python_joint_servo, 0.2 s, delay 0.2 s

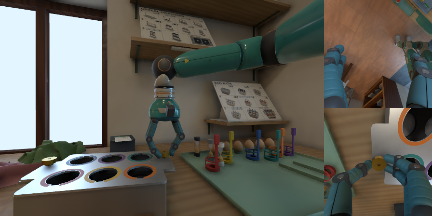R joints 91 93 -74 115 -82 81 166, 428 -347 110, 0 0 -100, 55 84 -1, 21, tips 0 -19 145, 12 19 146, -12 19 146. L joints 124 136 -86 127 -69 105 -71, 246 470 242, 0 0 -100, 0 -100 0, 126, tips 0 75 145, 12 -74 147, -12 -74 147. Torso joints 441. Base. Head -46 0. Camera 167 -65 232, 70 -72 0, -72 -70 0
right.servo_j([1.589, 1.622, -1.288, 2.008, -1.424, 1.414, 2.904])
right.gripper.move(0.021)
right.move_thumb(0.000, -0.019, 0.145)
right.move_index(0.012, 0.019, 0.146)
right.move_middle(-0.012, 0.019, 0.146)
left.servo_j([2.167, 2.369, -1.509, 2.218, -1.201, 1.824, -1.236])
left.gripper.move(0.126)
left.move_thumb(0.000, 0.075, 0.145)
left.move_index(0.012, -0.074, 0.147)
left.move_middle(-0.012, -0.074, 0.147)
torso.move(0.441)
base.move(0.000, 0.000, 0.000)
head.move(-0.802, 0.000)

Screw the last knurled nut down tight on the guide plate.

right.servo_j([1.587, 1.623, -1.287, 2.012, -1.425, 1.414, 2.874])
right.move_thumb(0.000, -0.020, 0.145)
right.move_index(0.012, 0.020, 0.146)
right.move_middle(-0.012, 0.020, 0.146)
left.servo_j([2.167, 2.370, -1.508, 2.218, -1.201, 1.824, -1.237])
